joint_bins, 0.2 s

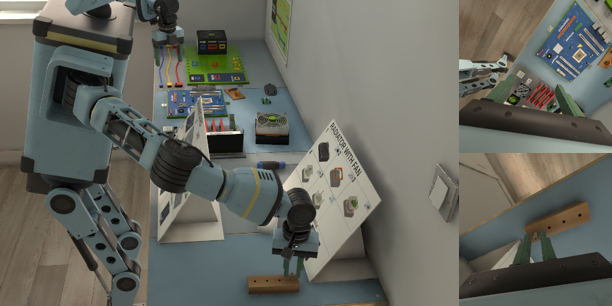R joints 87 52 -97 54 -87 67 -74, 531 -521 55, 1 -1 -100, -97 24 -1, 20. L joints 117 103 -96 141 -88 96 -28, 241 419 263, 0 1 -100, 91 41 1, 82. Torso joints 489. Base. Camera 237 -1480 1021, 11 84 -53, 99 -12 2

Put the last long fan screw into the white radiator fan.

128 128 128 128 128 128 128 0 128 128 128 128 128 128 128 191 128 128 128 128
